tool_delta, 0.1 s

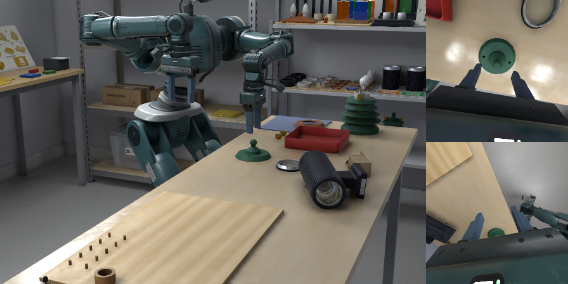R -94 323 1657, 0 100 0, -81 0 59, 61. L 131 460 1845, 0 100 0, -39 0 -92, 66. Base. Camera 1311, 0 27 96, 100 1 0

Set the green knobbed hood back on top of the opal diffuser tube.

R500500499 L501500502499500501500 B500500500
